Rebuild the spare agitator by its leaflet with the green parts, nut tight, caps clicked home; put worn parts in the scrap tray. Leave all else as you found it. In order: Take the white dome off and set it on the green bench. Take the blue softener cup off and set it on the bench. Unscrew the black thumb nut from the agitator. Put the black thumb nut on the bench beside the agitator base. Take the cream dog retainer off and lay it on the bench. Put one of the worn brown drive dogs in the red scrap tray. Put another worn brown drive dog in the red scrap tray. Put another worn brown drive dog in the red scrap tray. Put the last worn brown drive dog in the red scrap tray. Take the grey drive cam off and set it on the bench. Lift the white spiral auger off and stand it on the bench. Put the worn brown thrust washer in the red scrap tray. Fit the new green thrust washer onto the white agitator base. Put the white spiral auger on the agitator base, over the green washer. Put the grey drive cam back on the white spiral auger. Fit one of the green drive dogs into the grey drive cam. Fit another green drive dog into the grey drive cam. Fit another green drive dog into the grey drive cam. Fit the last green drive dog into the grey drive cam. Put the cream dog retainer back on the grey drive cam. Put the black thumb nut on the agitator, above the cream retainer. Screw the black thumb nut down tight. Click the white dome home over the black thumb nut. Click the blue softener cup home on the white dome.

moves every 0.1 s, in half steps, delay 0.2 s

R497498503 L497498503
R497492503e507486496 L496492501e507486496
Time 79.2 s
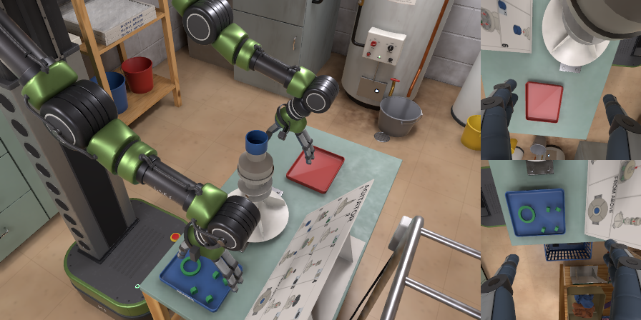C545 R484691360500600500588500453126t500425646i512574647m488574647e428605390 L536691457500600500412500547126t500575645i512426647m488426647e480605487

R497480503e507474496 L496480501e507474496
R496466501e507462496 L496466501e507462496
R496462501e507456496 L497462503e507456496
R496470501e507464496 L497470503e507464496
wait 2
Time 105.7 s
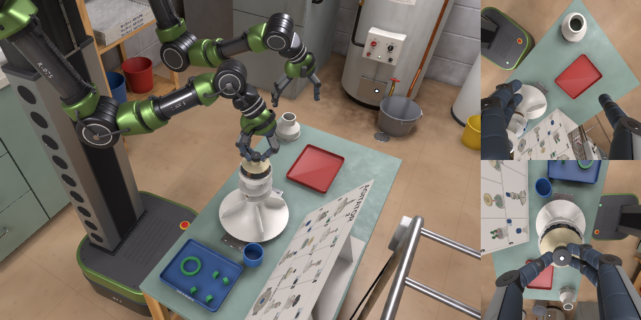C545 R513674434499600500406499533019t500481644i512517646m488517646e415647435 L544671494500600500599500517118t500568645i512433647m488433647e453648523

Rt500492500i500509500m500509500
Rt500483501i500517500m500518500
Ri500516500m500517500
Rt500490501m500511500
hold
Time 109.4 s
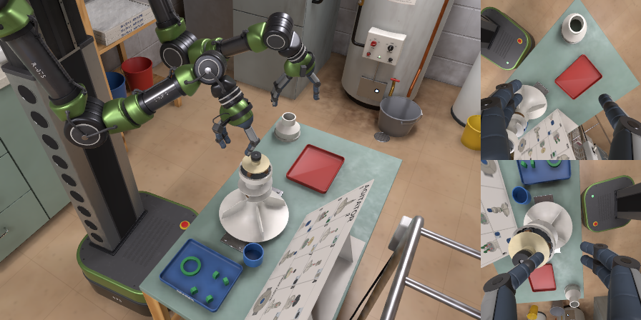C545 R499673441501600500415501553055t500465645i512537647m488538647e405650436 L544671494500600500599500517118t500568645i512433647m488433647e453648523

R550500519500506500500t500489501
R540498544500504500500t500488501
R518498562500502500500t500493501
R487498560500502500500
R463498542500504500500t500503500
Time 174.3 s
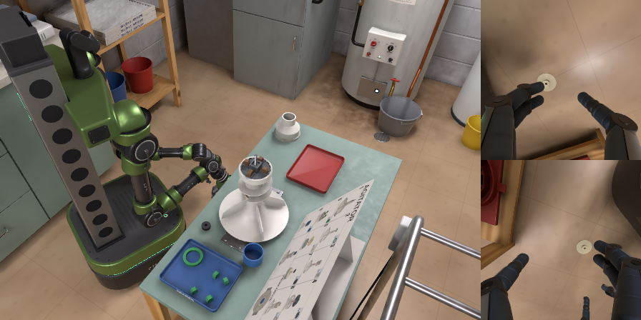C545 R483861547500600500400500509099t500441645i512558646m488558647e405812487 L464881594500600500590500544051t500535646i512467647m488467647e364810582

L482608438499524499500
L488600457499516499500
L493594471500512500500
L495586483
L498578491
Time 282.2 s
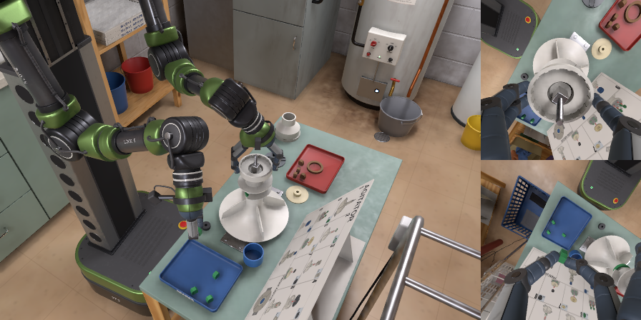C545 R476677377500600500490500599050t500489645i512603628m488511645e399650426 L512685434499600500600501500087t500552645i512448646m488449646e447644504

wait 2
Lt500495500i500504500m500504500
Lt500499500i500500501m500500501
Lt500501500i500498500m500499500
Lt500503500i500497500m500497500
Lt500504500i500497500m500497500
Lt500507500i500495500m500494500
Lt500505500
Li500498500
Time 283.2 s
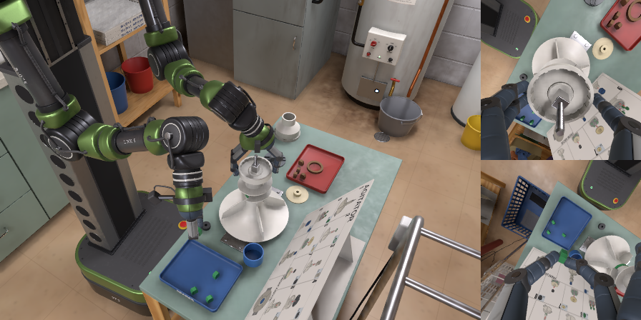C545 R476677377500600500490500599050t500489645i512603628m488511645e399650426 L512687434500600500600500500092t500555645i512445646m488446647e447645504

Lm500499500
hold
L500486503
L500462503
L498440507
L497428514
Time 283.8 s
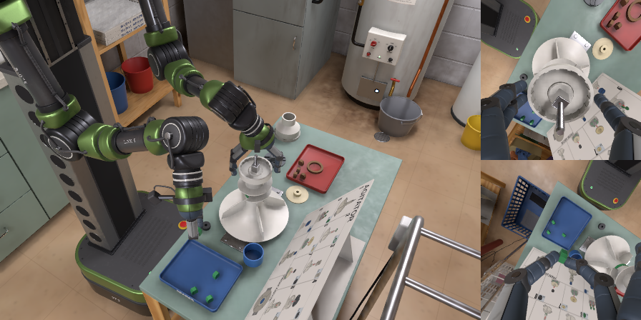C545 R476677377500600500490500599050t500489645i512603628m488511645e399650426 L512686434500600500600500500102t500560645i512441647m488441647e447645504

L494454541500502500500
L489506577
L486558613
L487588634
L492596640
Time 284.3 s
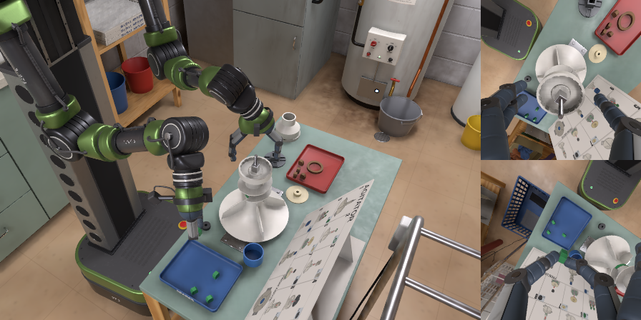C545 R476677376500600500490500599050t500489645i512603628m488511645e399650426 L511679441500600500600500499102t500560645i512441647m488441647e446646507

L502600636
L517600631500502500500
L533602625
L551602618
L566602613
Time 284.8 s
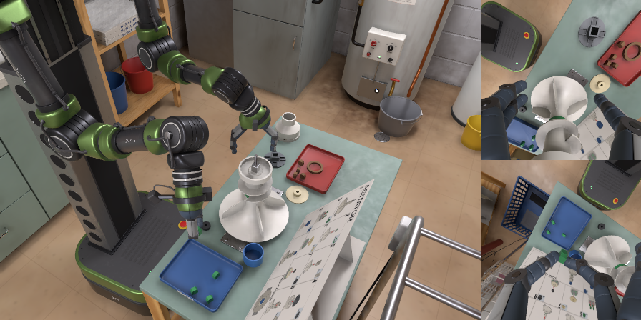C545 R476677377500600500490500599050t500489645i512603628m488511645e399650426 L511697465499600500600501499102t500560645i512441647m488441647e434651527

L577600608
L582596604500500497500
L574588587
L555578566500502497500
L535558541
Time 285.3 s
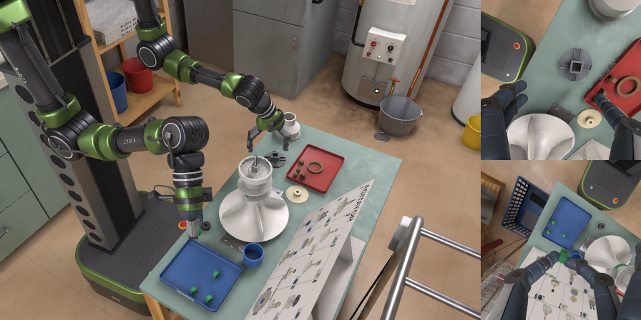C545 R476677377500600500490500599050t500489645i512603628m488511645e400650426 L526719490499600499600501498102t500560645i512441647m488441647e433652531

L517534522
hold
hold
R497500500
hold
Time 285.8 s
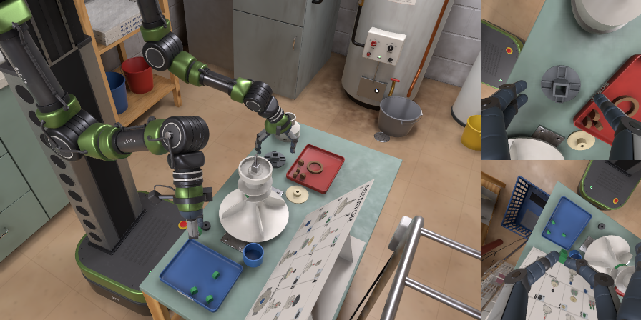C545 R476677377500600500490500599050t500489645i512603628m488511645e399650426 L532729497500600500600500497102t500560645i512441647m488441647e438651530

hold
hold
L499500499
L499498496
hold
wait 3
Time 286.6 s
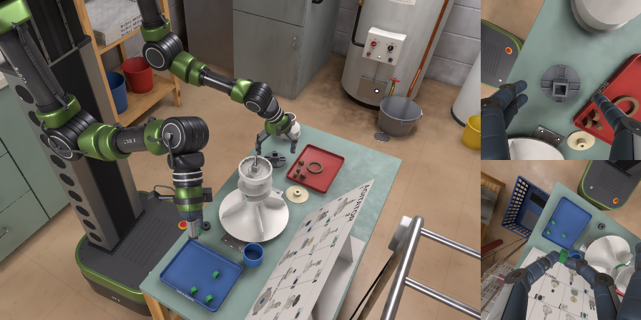C545 R476677377500600500490500599050t500489645i512603628m488511645e399650426 L532729496500600500600500497102t500560645i512441647m488441647e438651530

L499506501t500491500i500509500m500508500
L499514499t500487500i500512500m500512500
L499522499t500487500i500512500m500512500
L499526499t500487500i500512500m500512500
L497526500500498500500t500487500i500512500m500512500
L499522499t500488500i500512500m500512500
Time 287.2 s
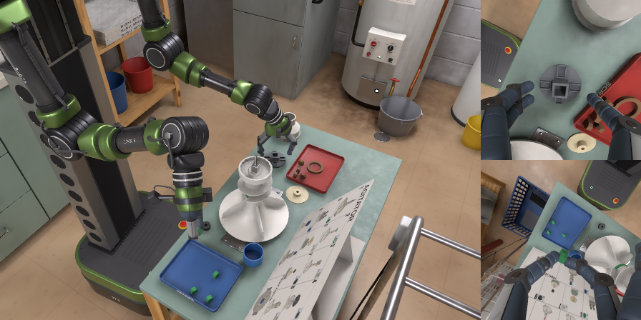C545 R476677377500600500490500599050t500489645i512603628m488511645e399650426 L533730496500600500600500497080t500549645i512452647m488451647e438651530

L500514500t500488500i500512500m500512500
Lt500488500i500512500m500512500
Lt500488500i500512500m500512500
Lt500488500i500512500m500512500
Lt500489500i500512500m500512500
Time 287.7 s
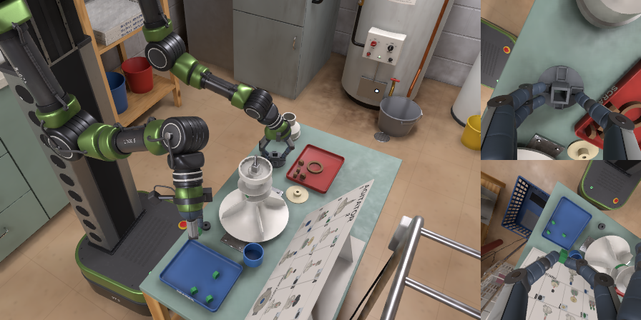C545 R476677377500600500490500599050t500489645i512603628m488511645e399650426 L533735496500600500600500498041t500528645i512471647m488471647e440651529

Lt500497499i500503499m500503499
Lt500491496i500507497m500507497
Lt500483492i500512495m500512495
Lt500480491i500515494m500516494
Li500515495
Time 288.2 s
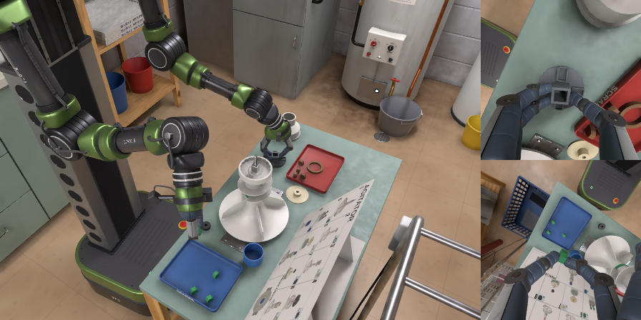C545 R476677377500600500490500599050t500489645i512603628m488511645e399650426 L533735496500600500600500498024t500520645i512479646m488479646e440651529

L497486500t500482493i500516495
L497466500500502500500
L496436493500506500500
L494408484500510500500
L485386460500514500500
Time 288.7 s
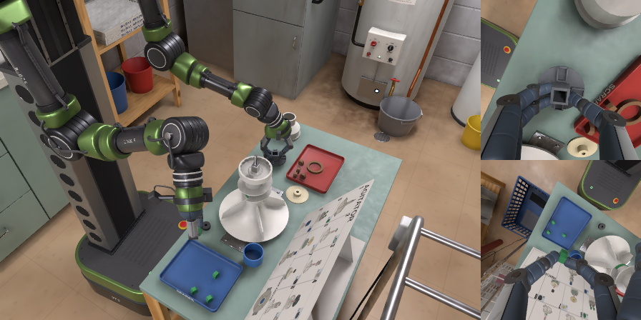C545 R476677377500600500490500599050t500489645i512603628m488511645e399650426 L532732495500600500600500498021t500518644i512480646m488480646e439651529

L475374431500518500500
L467368405500520500500
L464366392500522500500
L461366386500522500500
L461366386500522500500
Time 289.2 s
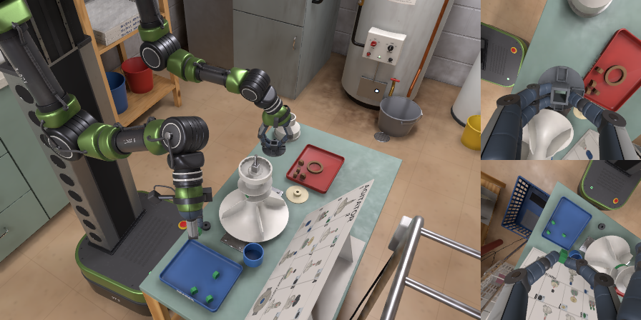C545 R476677377500600500490500599050t500489645i512603628m488511645e399650426 L529709484501600500599499487021t500518644i512480646m488480646e436651530

L461366386500522503500
L461366386500520503500
L460366385500520503500
L460366385500520500500
L461366386500522500500
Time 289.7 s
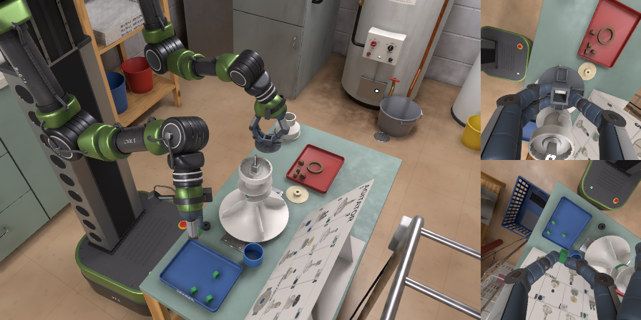C545 R476677377500600500490500599050t500489645i512603628m488511645e399650426 L522685464501600500596500473021t500518644i512480646m488480646e441650522

L461366386500522500500
L464394398499522501500
L470446417499522501500
L478510444499520501500
L487566471499516501500
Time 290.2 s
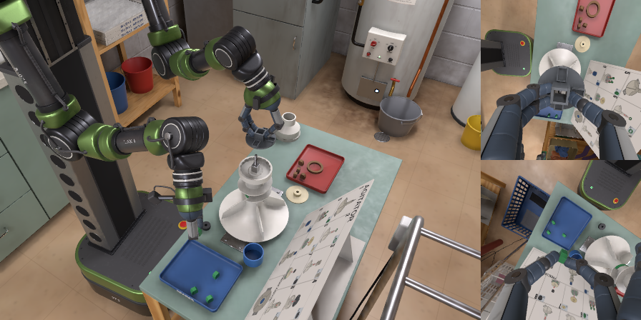C545 R476677377500600500490500599050t500489645i512603628m488511645e399650426 L514658439501600500591499458021t500518644i512480646m488480646e450644506

L493592490
L497598500500506500500
L498578504
L500548503
hold
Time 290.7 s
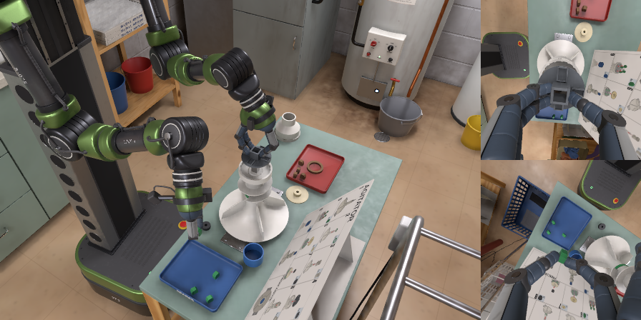C545 R476677377500600500490500599050t500489645i512603628m488511645e399650426 L512669433500600500587500450021t500518644i512480646m488480646e448645506

hold
hold
hold
Lt500483493i500517493m500516494
hold
L497498503
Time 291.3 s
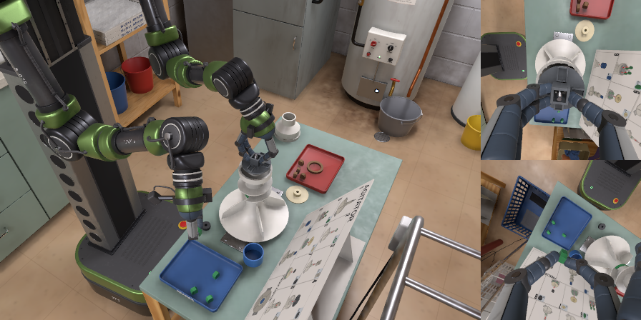C545 R476677377500600500490500599050t500489645i512603628m488511645e399650426 L512675433500600500586500450021t500518644i512480646m488480646e447646508

hold
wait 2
L499500501500498500500
L499504501
L499508501
L499512501500498500500
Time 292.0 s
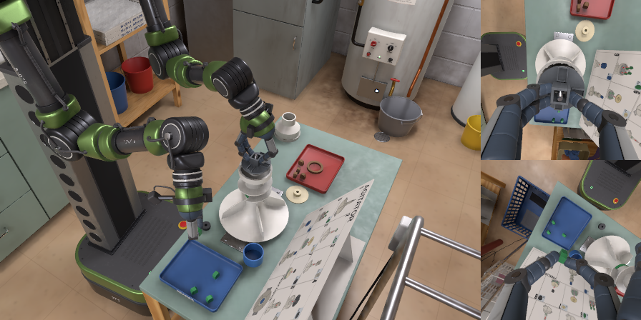C545 R476677377500600500490500599050t500489645i512603628m488511645e399650426 L512675433500600500587500450021t500518644i512480646m488480646e447646508

L497514503
L497516503
L499518501
L499518501
L499520501
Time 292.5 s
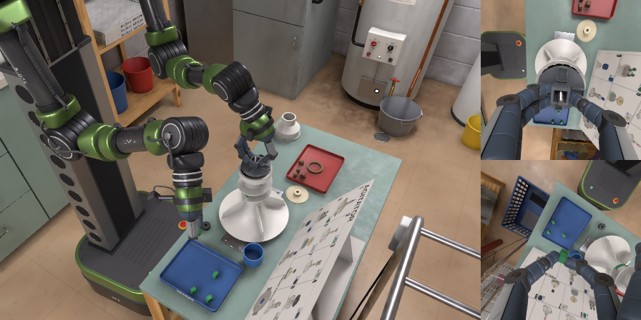C545 R476677377500600500490500599050t500489645i512603628m488511645e399650426 L512678433500600500587500451021t500518644i512480646m488480646e447646508

L499518501
L499514501
hold
hold
hold
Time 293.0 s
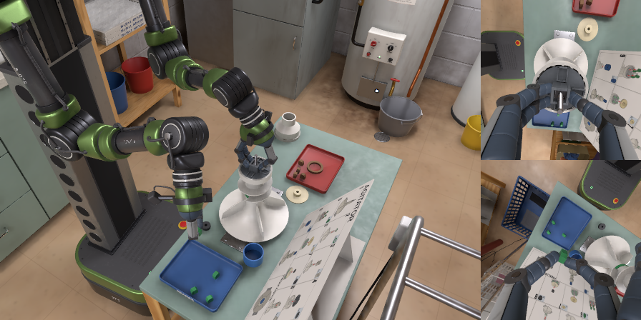C545 R476677377500600500490500599050t500489645i512603628m488511645e399650426 L512682433500600500587500451021t500518644i512480646m488480646e446646509

Lt500491497i500508497m500508497
Lt500499500i500500501m500501500
Lt500501500i500499500m500499500
Lt500502500i500497500m500497500
Lt500503500i500497500m500496500
Lt500509500i500492500m500492500
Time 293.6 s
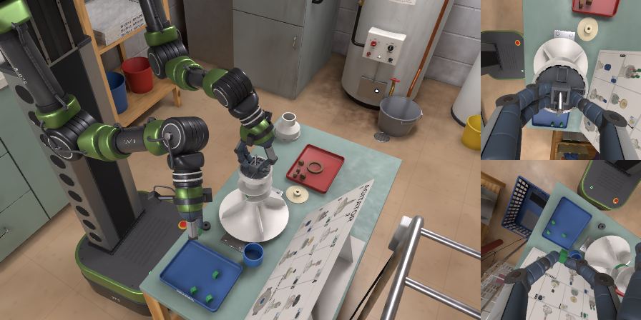C545 R476677377500600500490500599050t500489645i512603628m488511645e399650426 L512682433500600500587500451025t500520645i512478646m488478646e446646509

Lt500513500i500490500m500490500
Lt500510500i500491500
Lt500506501
hold
L499486501
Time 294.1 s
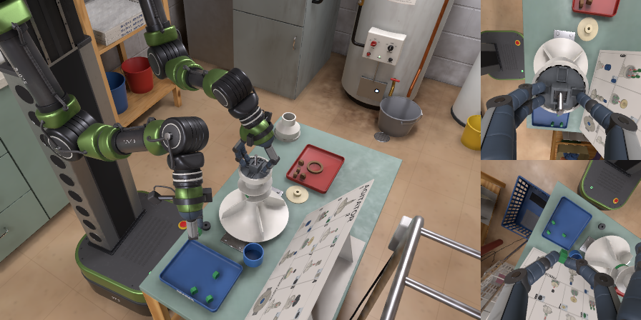C545 R476677377500600500490500599050t500489645i512603628m488511645e399650426 L512682433500600500587500451048t500533645i512468646m488468646e446646509

L499466501
L499440501499488499500
L499422501499470499500
L500408503500450500500
L501396504500434500500
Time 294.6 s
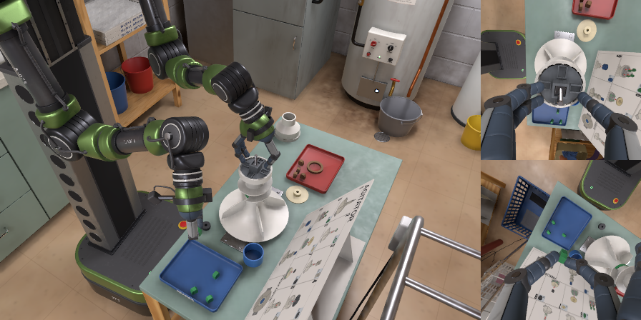C545 R476677377500600500490500599050t500489645i512603628m488511645e399650426 L512676433500600500589500454051t500534646i512467646m488467646e446646508

L505400514500430500500
L514414530500434500500
L527446554500446500500
L540480580501462501500
R504490510497500500500 L552514604501476501500
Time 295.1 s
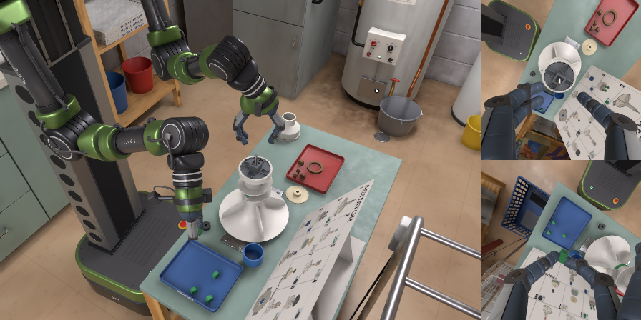C545 R476677376500600500490500599050t500489645i512603628m488511645e399650426 L513658436501600499600499495051t500534646i512467646m488467646e451642500

R510478520494500500500 L561538623
R531472545492500500500 L568554633
R553474576487500501500 L570560639
R576482604484500501500 L570562639
R589486624482498501500 L570562639
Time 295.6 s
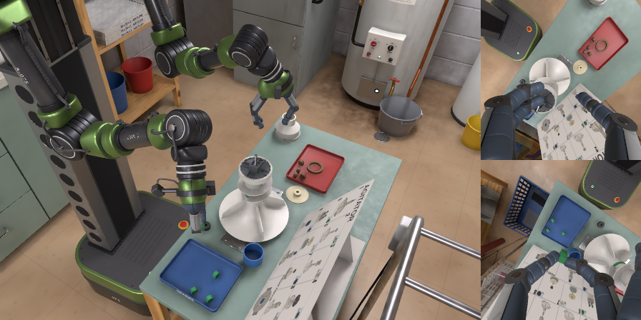C545 R479674380500600497490503599050t500489645i512603628m488511645e400650427 L525662457499600500600501509051t500534646i512467646m488467646e452644508

R597486633480498499500 L569564638
R599486638480500499500 L569564638
R600486639482500498500 L562568627
R600486639482500498500 L554574610
R594492633483500499500 L539580581
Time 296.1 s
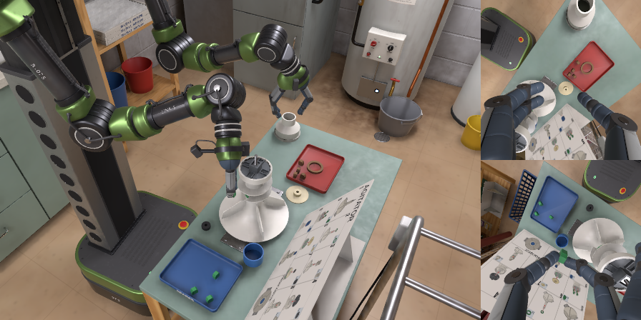C545 R497671405500599484490516598050t500489645i512603628m488511645e412647432 L540675485499600500600501508051t500534646i512467646m488467646e450648521

R585500620483500499500 L523578549
R567516594485500498500 L510562523
R543534561487498498500 L501538507
R520540531492498500500
R505530512
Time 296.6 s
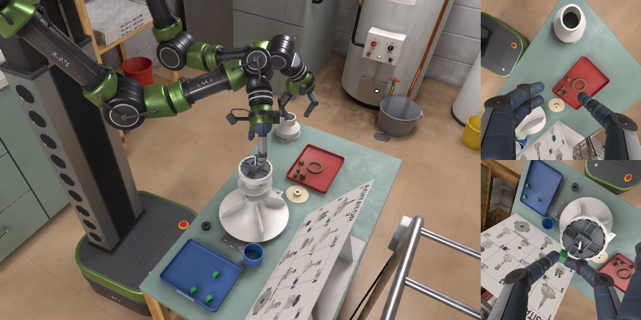C545 R515672429500596472490528595050t500489645i512603628m488511645e429639443 L547690498499600500600501508051t500534646i512467646m488467646e449649526

R500514503499500499500
L497498500
hold
hold
hold
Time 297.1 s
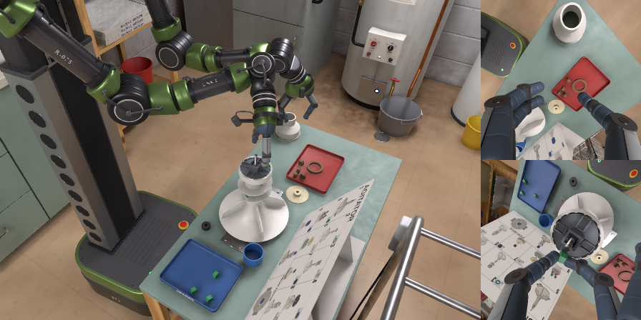C545 R517676431501595469489531594050t500489645i512603628m488511645e431637445 L546692498500600500600500509051t500534646i512467646m488467646e449649526

hold
hold
hold
R497498497 L497498497
R496498496
L497498497
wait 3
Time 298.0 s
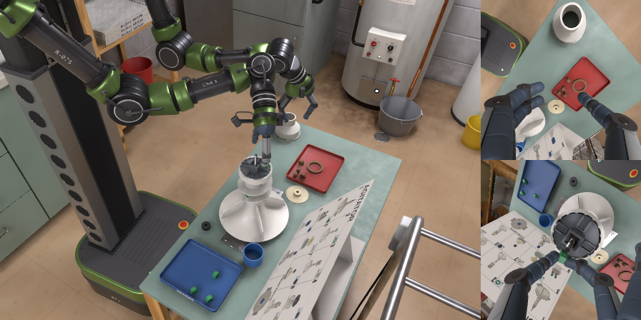C545 R517676431501595469489531594050t500489645i512603628m488511645e431637445 L547692498500600500600500509051t500534646i512467646m488467646e449649526

R497510497501500499500
R497518497506498497500
R494522497
R496516498
R496510498
R497508500
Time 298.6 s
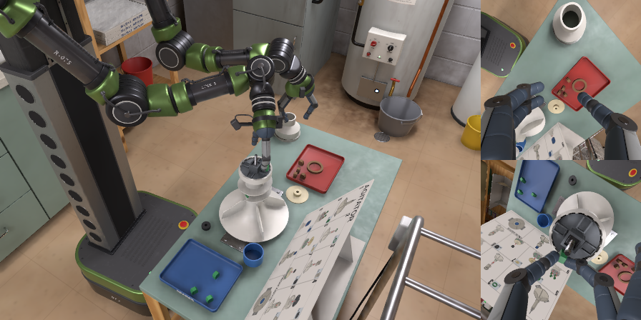C545 R517679430502596471489529595050t500489645i512603628m488511645e430638445 L547692498500600500600500509051t500534646i512467646m488467646e449649526

R497506503500498500500
R497504506
R497502508500496500500
R497502508501496499500
R497500503513496499500
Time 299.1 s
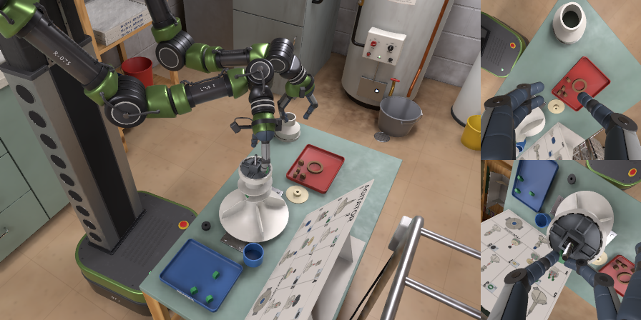C545 R517681431502596471488529595050t500489645i512603628m488511645e429638445 L547692498500600500600500509051t500534646i512467646m488467646e449649526

R497500497523498498500
R498500491533500500500
R496502490535500500500
R498502489537500499500
R498502491537500499500
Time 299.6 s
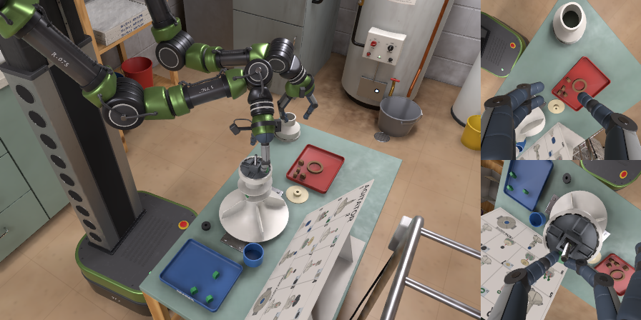C545 R517681431503598480487520597050t500489645i512603628m488510645e428639443 L546692498500600500600500509051t500534646i512467646m488467646e449649526

R498502491528500498500
R497502494518500499500
R497504494511500501500
R499504496508500500500 L497498500
hold
